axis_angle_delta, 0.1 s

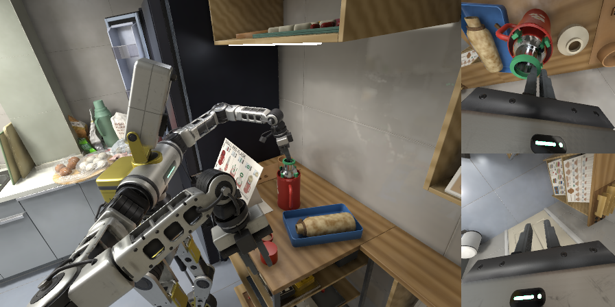R 425 -331 1183, 34 -6 -94, 89 35 30, 25. L 547 323 1080, 27 0 -96, 0 100 0, 7. Base. Camera 455 -671 1630, -16 88 -46, 99 12 -12

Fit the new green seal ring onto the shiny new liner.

right position: 0.0 0.0 0.0
left position: 0.1 0.0 -0.1; rotation: 0.88 -0.43 -0.20 0.1; gripper: 2.2
base: 0.0 0.0 0.0
